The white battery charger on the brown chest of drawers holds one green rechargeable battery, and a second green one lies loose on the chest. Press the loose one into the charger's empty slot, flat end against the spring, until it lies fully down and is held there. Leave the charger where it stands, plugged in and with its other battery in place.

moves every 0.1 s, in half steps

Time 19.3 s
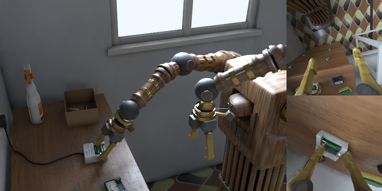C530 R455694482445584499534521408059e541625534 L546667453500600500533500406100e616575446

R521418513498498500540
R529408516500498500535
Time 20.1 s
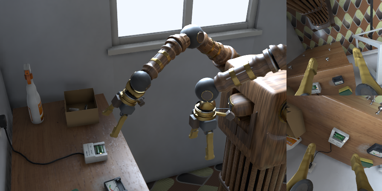C530 R466669489445584499534521408100e550600543 L546666453500600500533500406100e616575446

R510494505500500500500
hold
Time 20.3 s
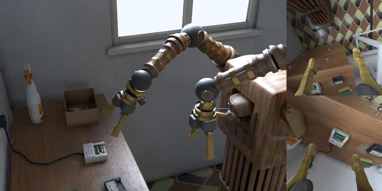C530 R466669489445584499534521408100e550600544 L546667453500600500533500406100e616575446

hold
hold
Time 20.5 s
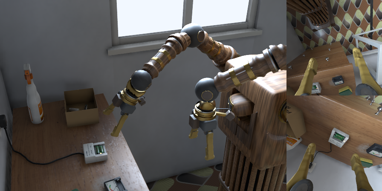C530 R466669489445584499534521408100e550600544 L546666453500600500533500406100e616575446

hold
hold
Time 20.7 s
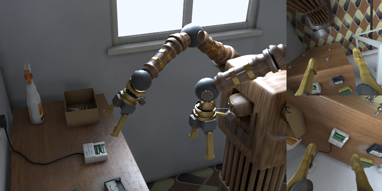C530 R466669489445584499534521408100e550600544 L546667453500600500533500406100e616575446

hold
hold
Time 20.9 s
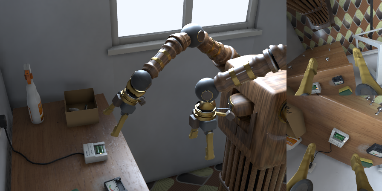C530 R466669489445584499534521408100e550600544 L546667453500600500533500406100e616575446

done
